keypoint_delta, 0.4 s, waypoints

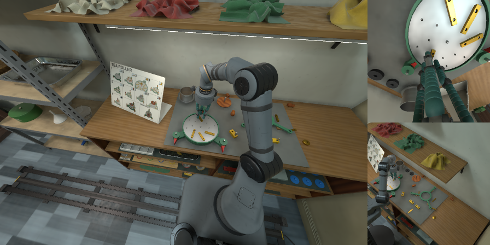R 110 605 499, 0 100 0, -8 0 -100, 27. Base. Camera 675, 0 81 59, 100 0 0

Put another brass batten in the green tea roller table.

R556481466500500505499500496 B500500500
